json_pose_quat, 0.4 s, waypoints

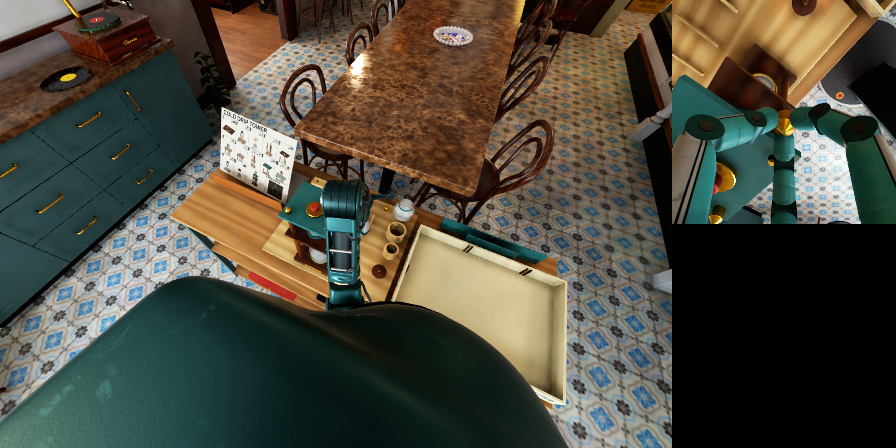R 377 221 365, 7 2 -100, -94 -34 -7, 12, tips 0 -14 151, 13 7 151, -12 7 151. Base. Head 38 59. Camera 84 42 934, 41 32 -85, 62 -79 0
{"arm": {"position": [0.377, 0.221, 0.365], "rotation": [0.027, -0.817, 0.575, -0.021], "gripper": 0.012, "thumb": [0.000, -0.014, 0.151], "index": [0.013, 0.007, 0.151], "middle": [-0.012, 0.007, 0.151]}, "base": [0.000, 0.000, 0.000], "head": [0.665, 1.024]}

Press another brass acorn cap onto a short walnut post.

{"arm": {"position": [0.344, 0.269, 0.380], "rotation": [0.024, -0.859, 0.512, -0.017], "gripper": 0.014, "thumb": [0.000, 0.009, 0.137], "index": [-0.016, -0.009, 0.129], "middle": [0.017, -0.009, 0.129]}, "base": [0.000, 0.000, -0.001]}
